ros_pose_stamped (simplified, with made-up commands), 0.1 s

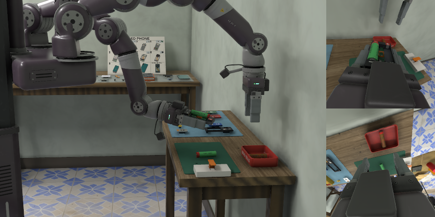R 542 -427 143, 2 -1 -100, -53 -85 0, 72. L 460 -288 101, 63 -75 -19, -76 -65 1, 61. Base. Camera -394 -1396 467, 52 83 -22, 85 -53 0
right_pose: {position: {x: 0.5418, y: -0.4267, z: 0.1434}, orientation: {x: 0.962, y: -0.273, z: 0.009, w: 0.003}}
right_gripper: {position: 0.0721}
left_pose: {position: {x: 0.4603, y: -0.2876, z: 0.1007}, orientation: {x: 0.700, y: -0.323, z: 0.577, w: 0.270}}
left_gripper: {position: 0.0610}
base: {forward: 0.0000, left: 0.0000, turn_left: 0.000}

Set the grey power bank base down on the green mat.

right_pose: {position: {x: 0.5195, y: -0.3845, z: 0.1472}, orientation: {x: 0.944, y: -0.329, z: -0.031, w: -0.013}}
right_gripper: {position: 0.0767}
left_pose: {position: {x: 0.4602, y: -0.2871, z: 0.1010}, orientation: {x: 0.700, y: -0.323, z: 0.577, w: 0.270}}
left_gripper: {position: 0.0514}
